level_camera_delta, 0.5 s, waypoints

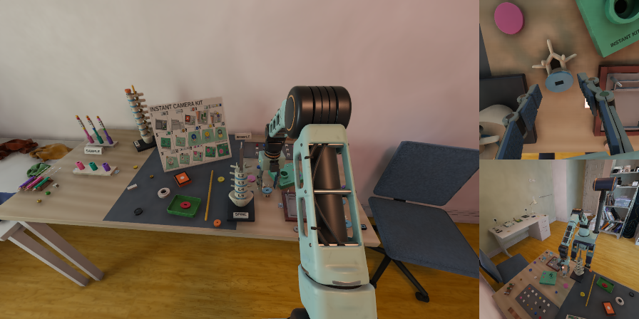R 130 636 590, 0 100 -1, 99 0 16, 61. Base. Camera 702, 0 63 77, 100 0 0

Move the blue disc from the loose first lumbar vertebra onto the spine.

R500516500
